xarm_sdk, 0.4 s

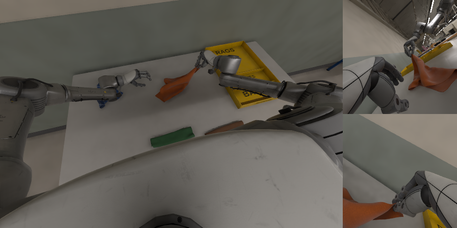R 635 -371 936, 41 18 -90, 90 9 43, 0, tips 17 42 135, 26 53 135, 6 52 136, -11 47 60. L 665 -26 869, 9 -66 -74, -14 73 -67, 44, tips 14 -21 134, 25 -81 135, 6 -80 135, -11 -43 72. Base. Camera 115 -21 1461, 41 -14 -90, -31 -95 0
right.set_servo_cartesian([635.3, -370.7, 936.2, 154.5, -7.1, 98.9])
right.set_gripper_position(0)
right.move_thumb(17.1, 42.2, 135.3)
right.move_index(26.0, 52.5, 135.2)
right.move_middle(5.6, 51.8, 135.6)
right.move_ring(-10.9, 46.7, 60.5)
left.set_servo_cartesian([665.2, -25.9, 869.5, -138.2, -1.6, -170.8])
left.set_gripper_position(357)
left.move_thumb(13.7, -20.8, 133.9)
left.move_index(25.2, -80.8, 135.4)
left.move_middle(6.4, -80.4, 135.0)
left.move_ring(-10.8, -43.4, 71.8)
base.move(0.0, 0.0, 0.0)

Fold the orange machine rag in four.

right.set_servo_cartesian([635.5, -370.8, 936.0, 154.5, -7.1, 98.9])
right.move_thumb(19.7, 63.4, 127.7)
right.move_index(22.5, 42.7, 131.3)
right.move_middle(5.4, 42.6, 130.3)
right.move_ring(-10.9, 46.8, 60.5)
left.set_servo_cartesian([663.6, -30.8, 871.1, -140.1, -2.9, -166.2])
left.set_gripper_position(389)
left.move_thumb(13.7, -18.8, 133.9)
left.move_index(25.2, -82.8, 135.4)
left.move_middle(6.5, -82.4, 135.0)
left.move_ring(-10.8, -43.3, 71.9)
base.move(0.0, 0.1, 0.0)
